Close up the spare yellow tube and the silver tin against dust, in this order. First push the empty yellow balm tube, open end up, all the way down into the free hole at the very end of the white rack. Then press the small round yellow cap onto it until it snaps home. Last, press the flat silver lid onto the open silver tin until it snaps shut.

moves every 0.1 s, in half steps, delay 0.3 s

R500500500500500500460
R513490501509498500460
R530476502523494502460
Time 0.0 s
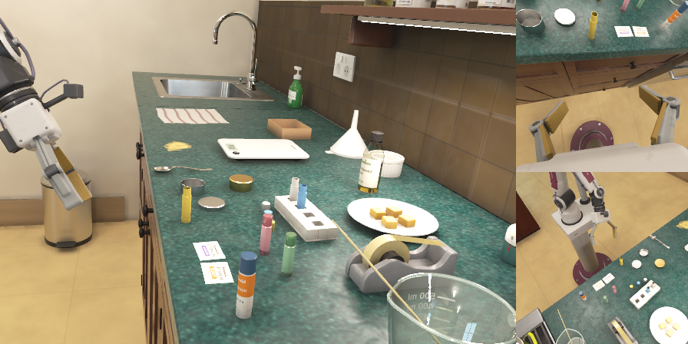C519 R435581429555582483522466409144

R549460502537488501460
R560450503543482497460
R564446504540480489460
R562446503535480485460
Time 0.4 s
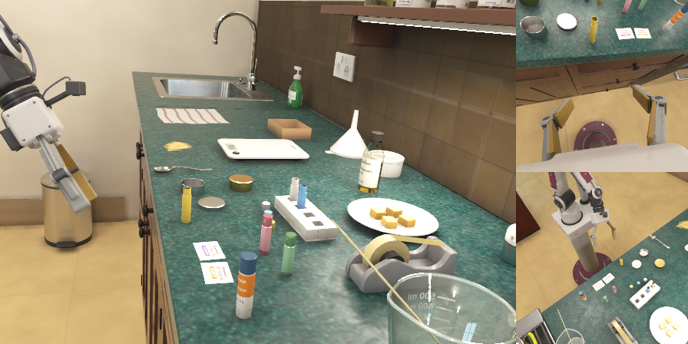C519 R437579429555583490524473407111

R556450503530478483460
R552452501526478481460
R552454501523478477469
R554454502520482474500
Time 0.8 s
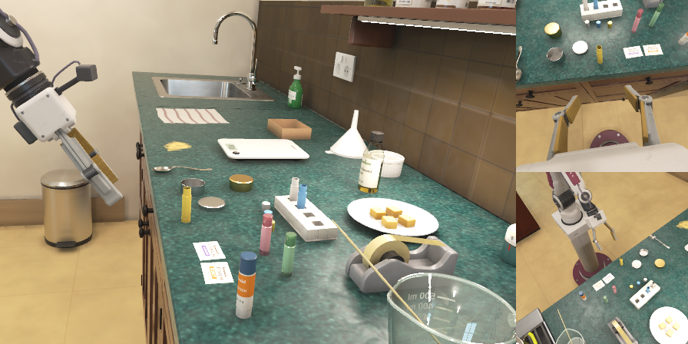C519 R447571430558580514534492406086

R551460503516482474500
R547468503512486477500
R540480504510490483500
R533490504507494490500
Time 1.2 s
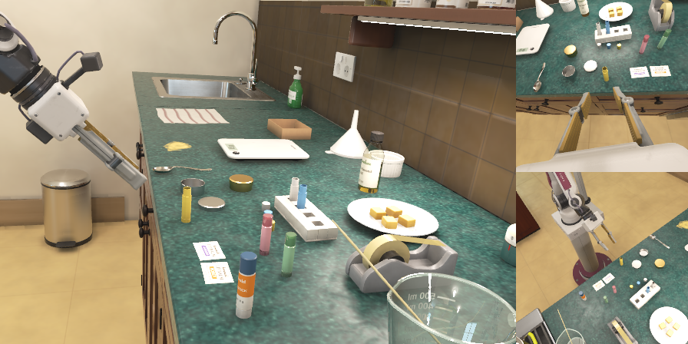C519 R455565431564570531544500410043

R521496503
R510500502
hold
hold
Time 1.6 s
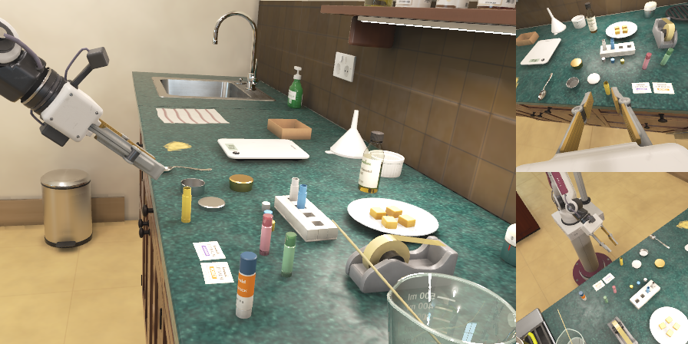C519 R462561431568562539549500413042

hold
hold
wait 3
R516520503
R532542506
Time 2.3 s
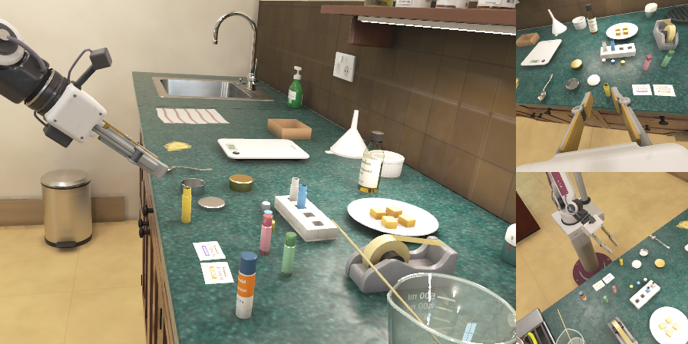C519 R462562432568562539550500413042

R548562510
R555568514
R554562517
R546550519
R537536516
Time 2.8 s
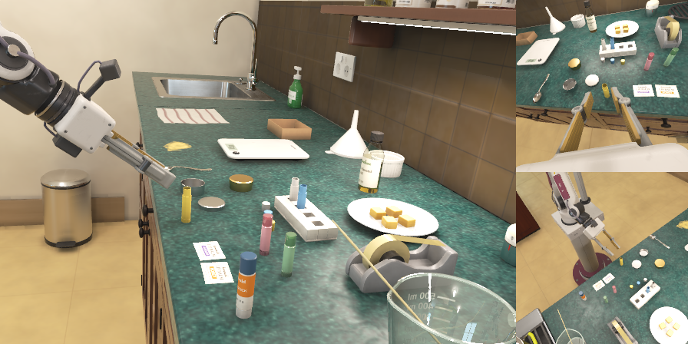C519 R466567432568562539550500413042

R528526515
hold
hold
hold
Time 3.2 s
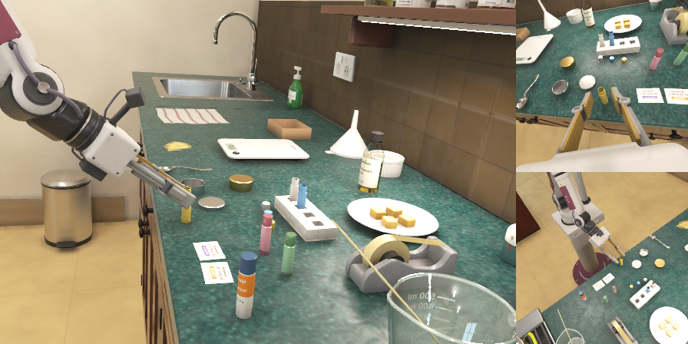C519 R474576435568562539550500413042

hold
R500500500500500500460
R500500500500500500460
R500500500500500500460
hold
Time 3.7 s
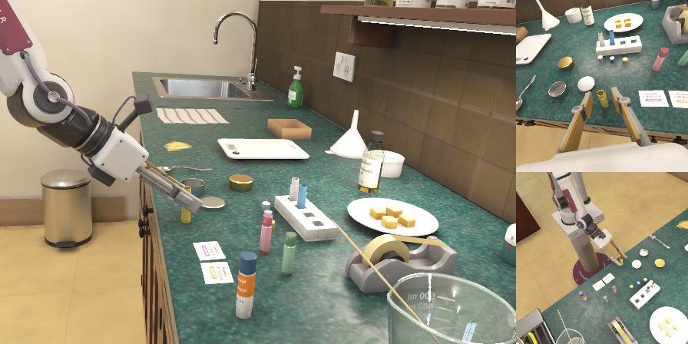C519 R476578437568562539550500413042

R500500500500500500460
hold
hold
hold
hold
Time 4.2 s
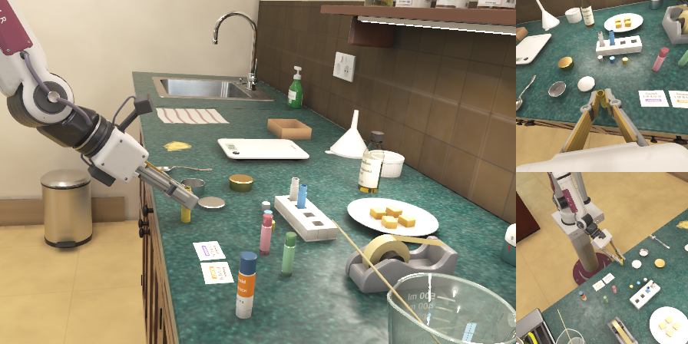C519 R476578437568562539550500413015

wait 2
R512478499
R525458498
R560450494
R592458491
R617472488
R628480487
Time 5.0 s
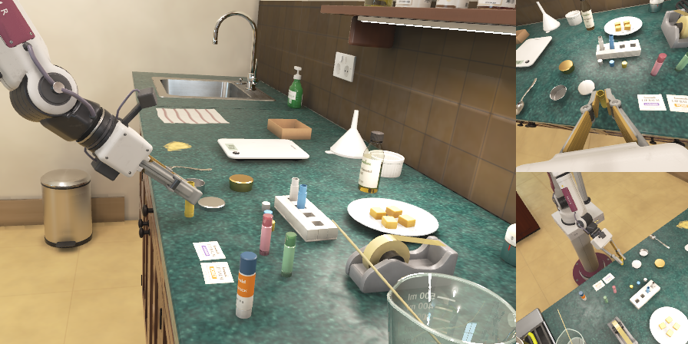C519 R479574436568562539550500413015

R631488486
R633490487499502497500
R633490487
R633490487
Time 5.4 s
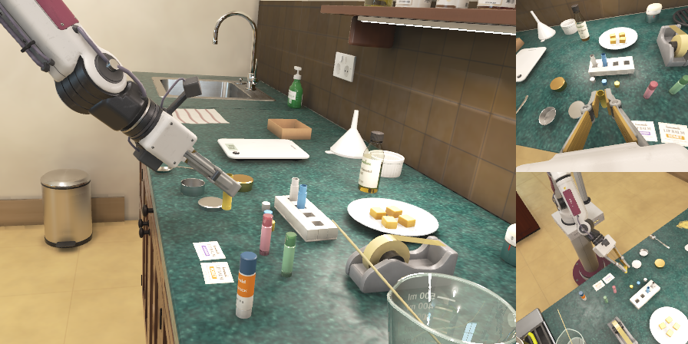C519 R497569435567562539550501413015

R626494488
R614498490
R591506492
R569512493
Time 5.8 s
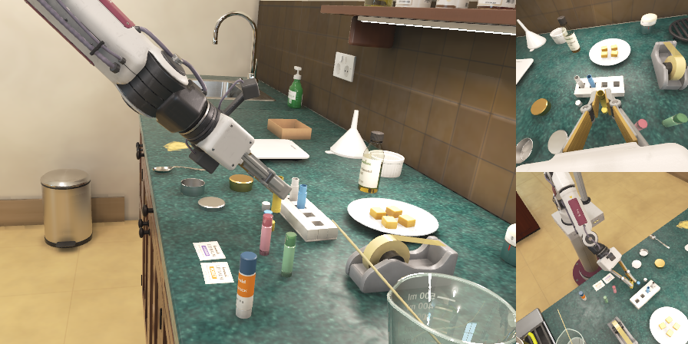C519 R518568433568562539550500413015

R541512496
hold
R506504501
hold
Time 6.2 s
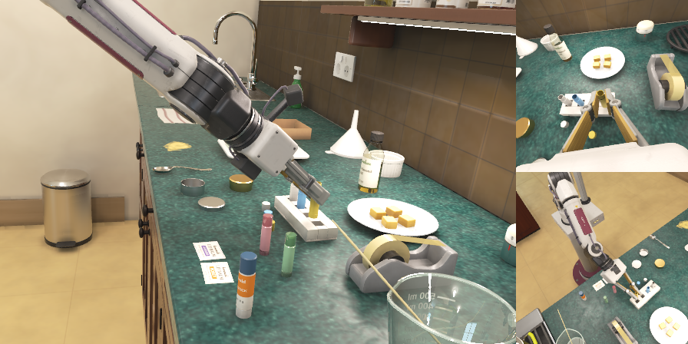C519 R533569432568562538549500413015

hold
hold
hold
hold
hold
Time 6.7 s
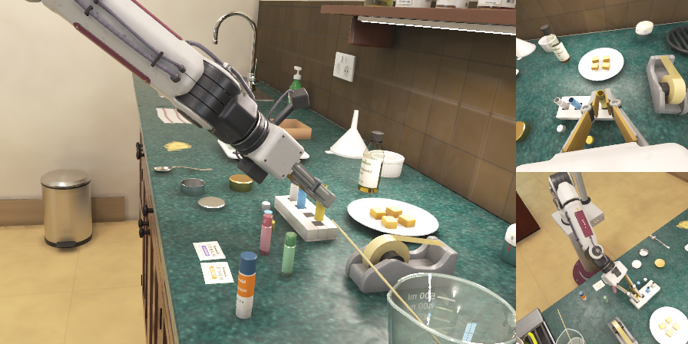C519 R534570432569562538549500413015

R500504500
R500508500
R500512500
R500514500
R500516500
R500516500
R500516500
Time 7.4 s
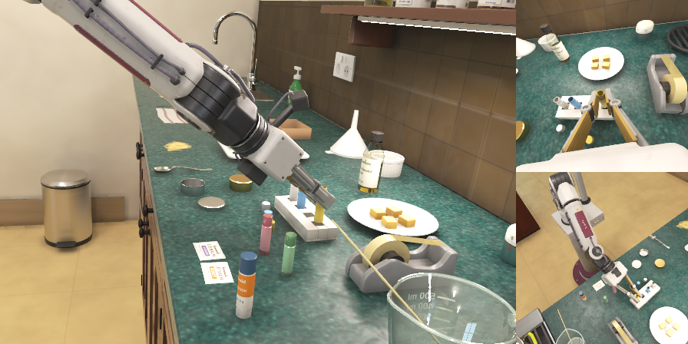C519 R534571432569562539549500413015

R500516500
R500514500
R500514500
R500514500
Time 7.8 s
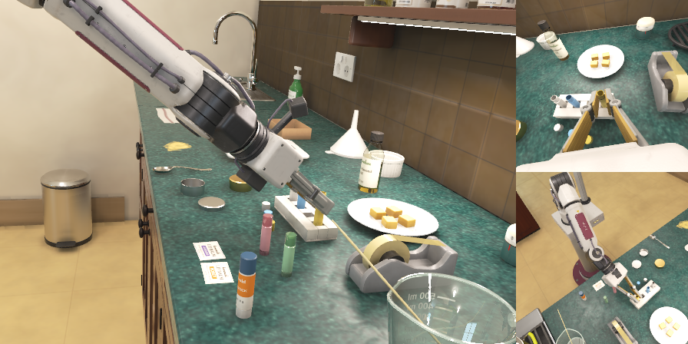C519 R534573432568562539549500413015

R500514500
R500512500
R500508500
R500506500
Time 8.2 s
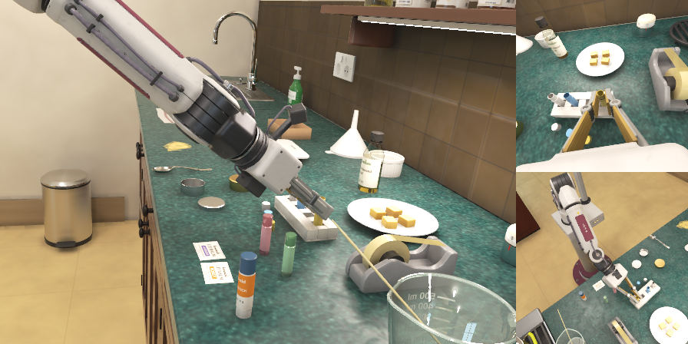C519 R534576432568562539549500413015

hold
hold
R500500500
hold
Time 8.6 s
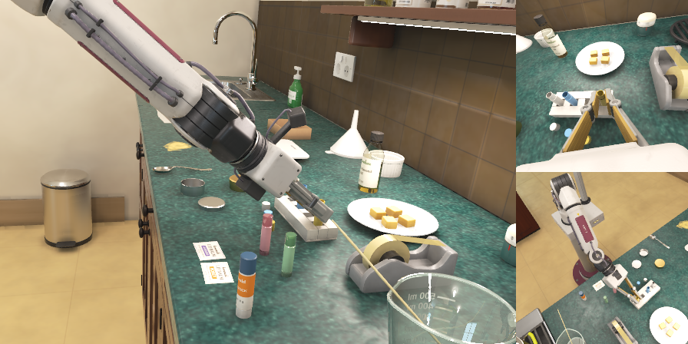C519 R534577432569562539549500413015

hold
hold
R500500500500500500519
hold
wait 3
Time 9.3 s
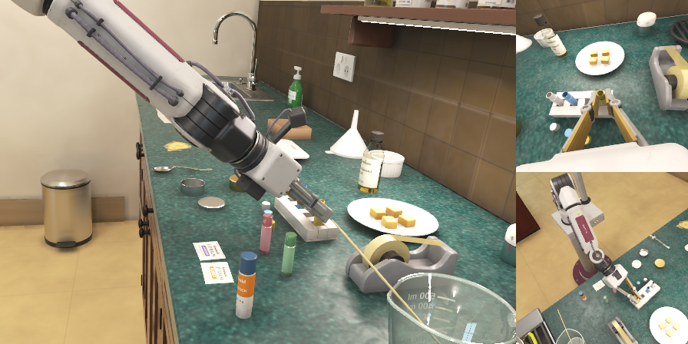C519 R534577432569562539549500413015

hold
hold
hold
R500478500500500500492
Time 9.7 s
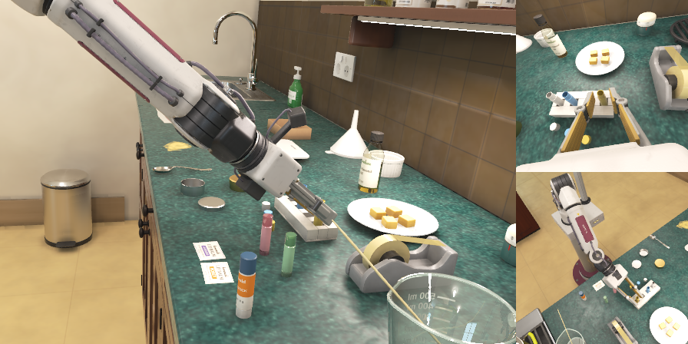C519 R534577432569562539549500413034

R497452501500498500500
R487420501500494500500
R469404497500492500500
R437414494501488498500
R407440493503488499500
R389484494503486499500
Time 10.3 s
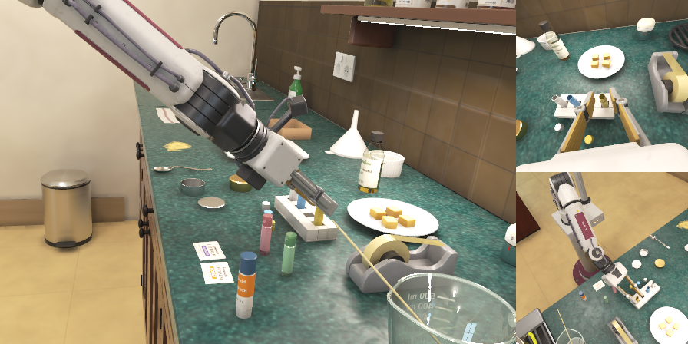C519 R534571432568562539550500413034

R391522495502486501500
R416560498500486500500
R447582501500488500500
R475582502500490500500
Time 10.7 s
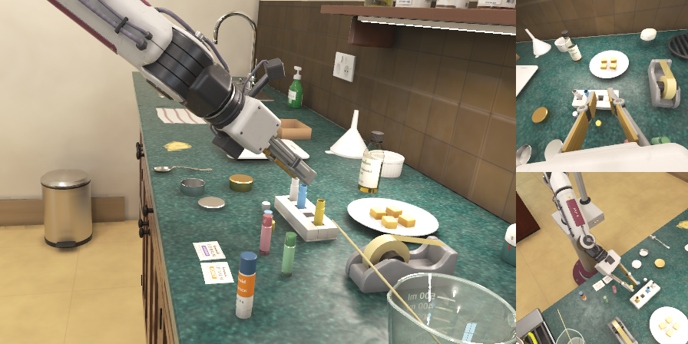C519 R521559431566561544555500417026

R490570502
R497546501
R499526502
hold
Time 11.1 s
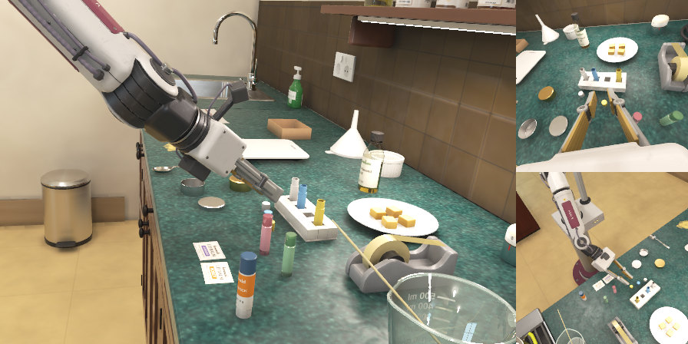C519 R511570431563560548561500421026

hold
hold
hold
R505512502
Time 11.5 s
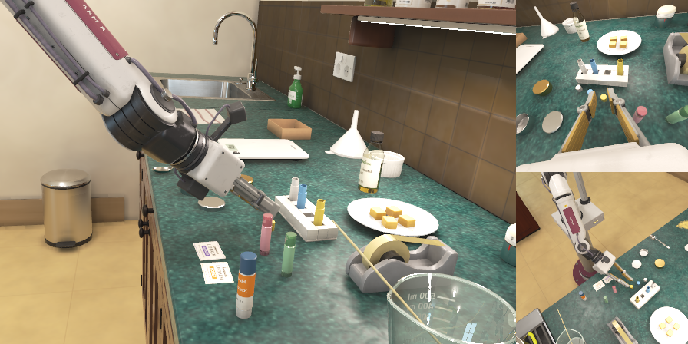C519 R510576431563560549562500422026

R512524508
R517536512
R518540514
R515534511
R511524509
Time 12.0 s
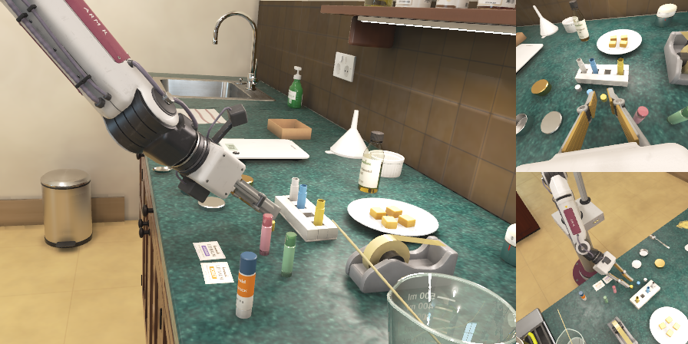C519 R511577431563560549562500422026

R506512505
hold
hold
hold
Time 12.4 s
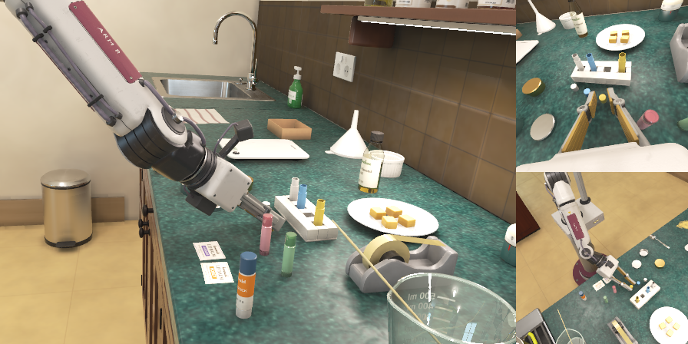C519 R513583433563560549562500422026

R500502500500500500474
hold
hold
hold
hold
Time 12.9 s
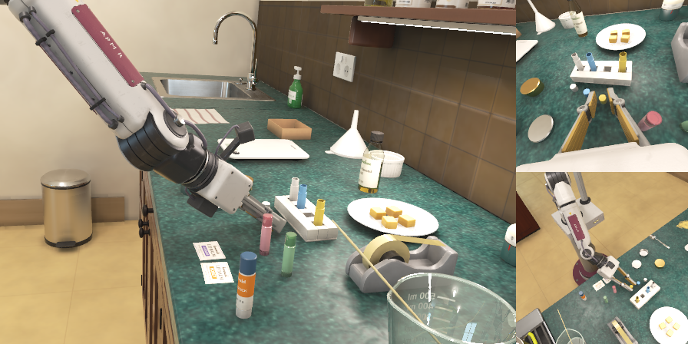C519 R514584434563560549562500422026

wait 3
R500478500500498500500
R500456500499496502500
R504440500496492505500
R506440501494486508500
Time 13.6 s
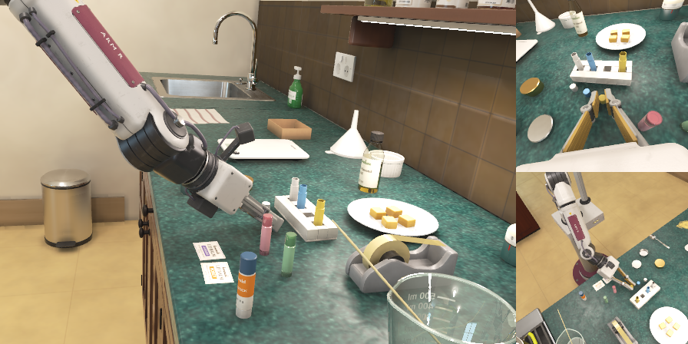C519 R514584434563560549562500422014

R515442500491484511500
R525448498489480510500
R536450498486480511500
R545460496486480511500
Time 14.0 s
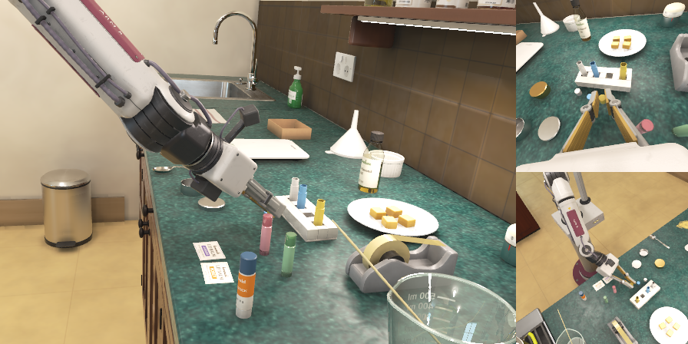C519 R514576434560562551565500424014

R552470497486480511500
R559478496487480510500
R559484496487482510500
R556490497488484508500
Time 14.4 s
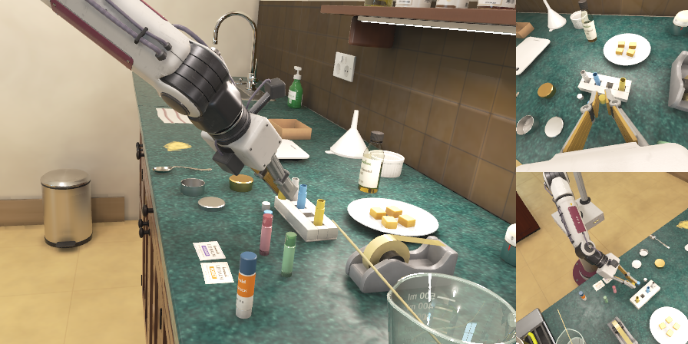C519 R519568434549569553573499432014

R552496497489486506500
R545502498491488505500
R538508499494490504500
R524510500
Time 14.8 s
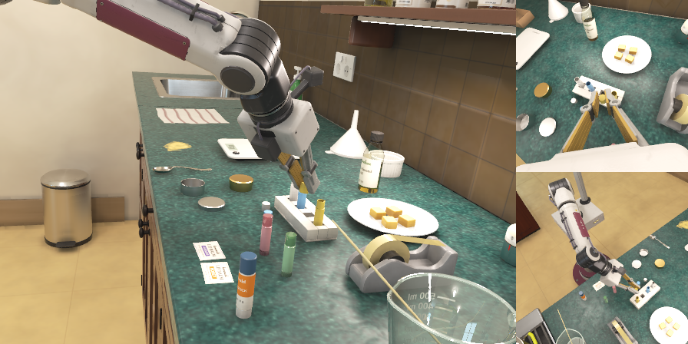C519 R528564433539576552580499440014

R513510499
hold
hold
hold
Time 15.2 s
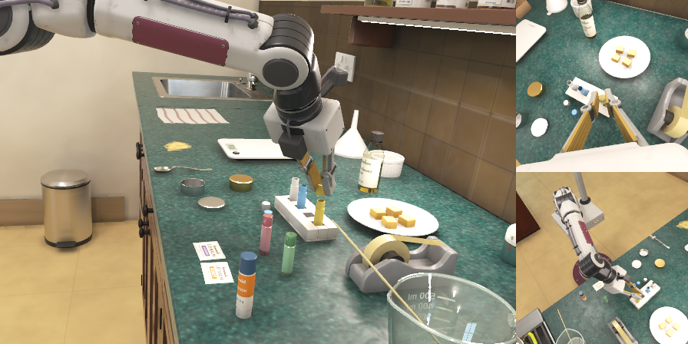C519 R535565433534579551584499445014

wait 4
R500504500
R500506500500502500500
R500508500
hold
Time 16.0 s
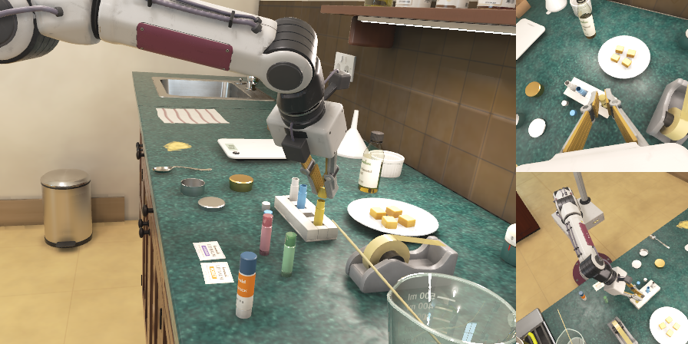C519 R536566433534579551584499446014

R499504497
hold
R498500495
R497500497503500499500
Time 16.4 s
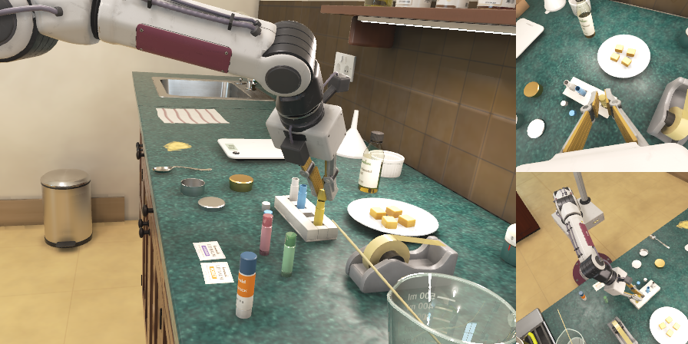C519 R536567433534579551584499445014

R497500497503500497500
R497502497507500494500
R499504497510500493500
R499504497512500492500
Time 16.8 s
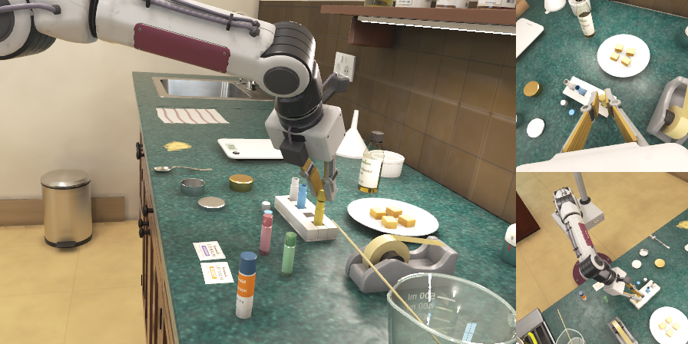C519 R535567432535579551583499445014

R499504497515500491500
R497506497517500490500
R497506497519500487500
R497506497519500487500
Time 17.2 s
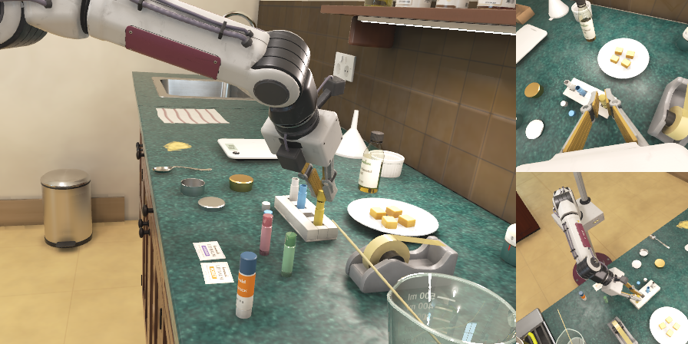C519 R535567432538574555583499445014

R497506497516500489500
R499506497512500492500
R498506499509500495500
hold
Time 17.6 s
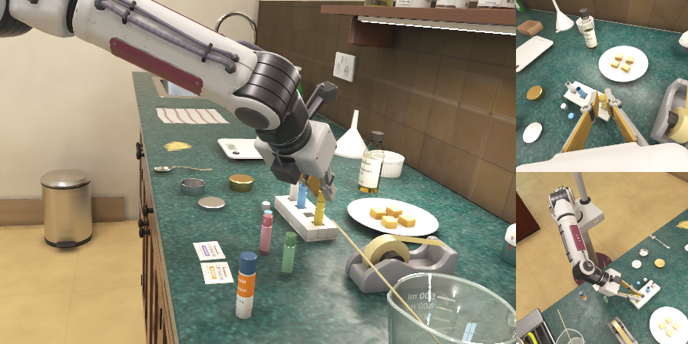C519 R535567432543565563583498445014

hold
hold
hold
R501502503494500504500
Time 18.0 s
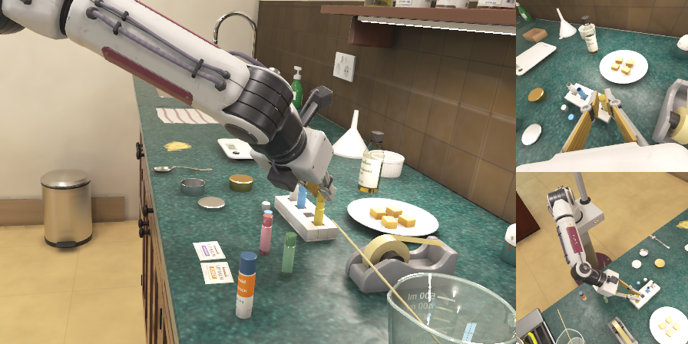C519 R534567431545560566583498445014

R501498503490498509500
R504496506481498513500
R505492509475500517500
R508484512471500520500
R509478510471502520500
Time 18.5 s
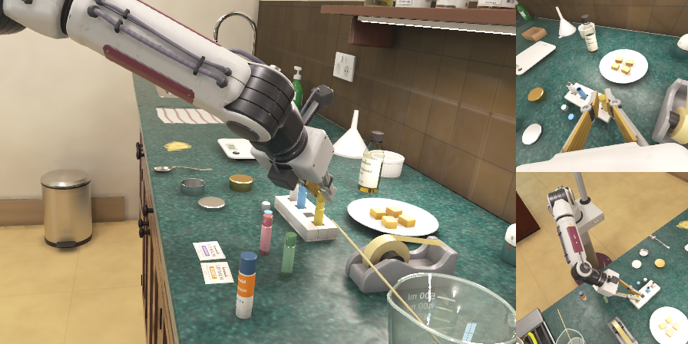C519 R534567431544562565583498445014

R508482508478502514500
R506486507
hold
R503496503
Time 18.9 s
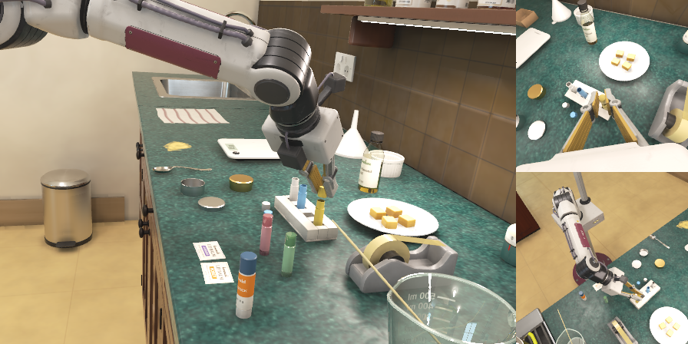C519 R535565433536575555584499445014

hold
hold
hold
hold
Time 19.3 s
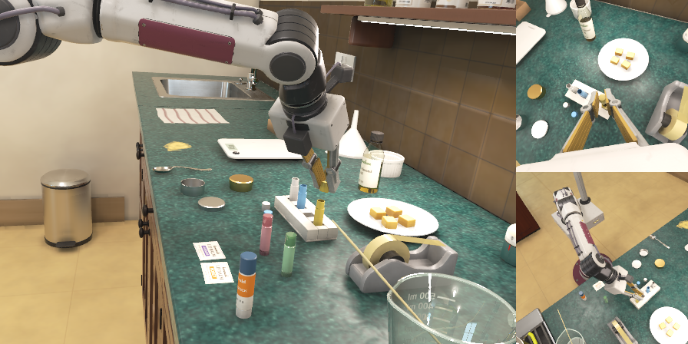C519 R536563434534579550583499445014

hold
R497510497
R494518493
R494520493
R498514495
R499510497
